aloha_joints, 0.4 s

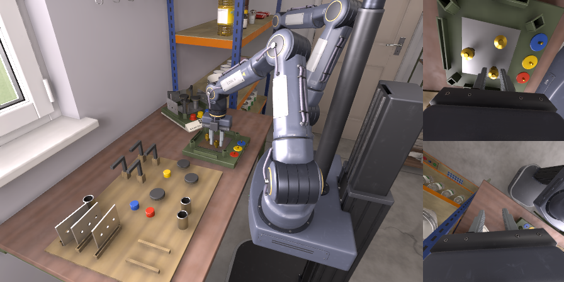R joints 46 -17 -5 101 -14 80 -85, 191 -484 1113, 0 0 -100, -58 82 0, 40. L joints -75 59 -40 94 26 54 118, 357 -125 916, 0 -1 -100, -100 0 0, 30. Torso joints 514. Base. Camera 112 713 1482, 26 -80 -54, -95 -31 2
[-1.312, 1.033, -0.706, 1.636, 0.452, 0.937, 2.063, 0.27, 0.801, -0.289, -0.084, 1.767, -0.246, 1.393, -1.489, 0.36, 0.514, 0.000, 0.000, 0.000]

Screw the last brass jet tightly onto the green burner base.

[-1.360, 1.073, -0.785, 1.634, 0.535, 0.964, 2.317, 0.13, 0.801, -0.290, -0.084, 1.766, -0.246, 1.394, -1.489, 0.36, 0.514, 0.000, 0.000, 0.000]
